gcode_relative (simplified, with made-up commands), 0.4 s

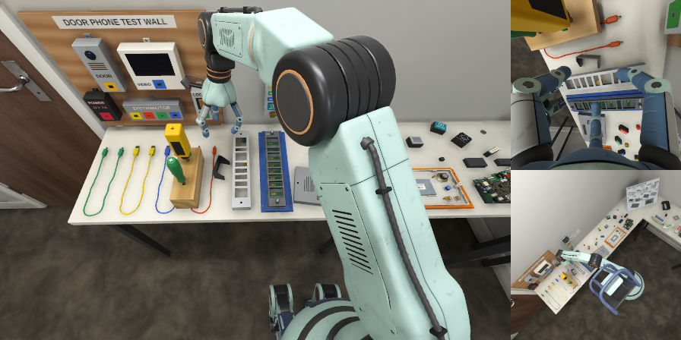R 506 310 176, -17 12 -98, 71 -67 -20, 74, tips 0 -49 147, 37 21 147, -37 22 147. Base. Camera 42 209 682, 52 -1 -85, -1 -100 0

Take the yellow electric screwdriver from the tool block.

G91 G1 X-8.9 Y16.4 Z33.4 A2.4 B-5.1 C26.5 S57.8
M100 (thumb) 0.0 5.7 0.0
M100 (index) -3.7 -2.6 0.1
M100 (middle) 2.9 -1.9 0.1
